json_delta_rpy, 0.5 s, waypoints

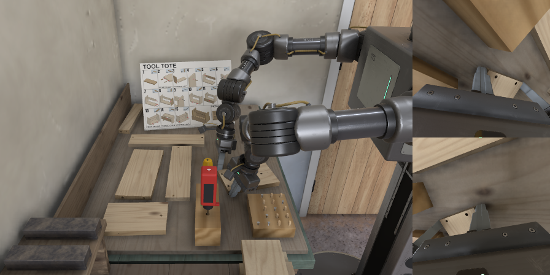R 569 -68 37, 11 28 -95, 15 -95 -27, 0. L 514 68 36, 28 -13 -95, 54 -80 27, 0. Base. Camera 530 907 741, 8 -86 -51, -100 -10 1

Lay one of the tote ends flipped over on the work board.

{"right": {"position": {"x": 3.6, "y": -9.0, "z": 18.2}, "rotation": {"roll": 0.3, "pitch": 0.1, "yaw": 0.1}, "grip": 0.01}, "left": {"position": {"x": -4.3, "y": 9.7, "z": 17.9}, "rotation": {"roll": -0.1, "pitch": 0.0, "yaw": -0.5}}}
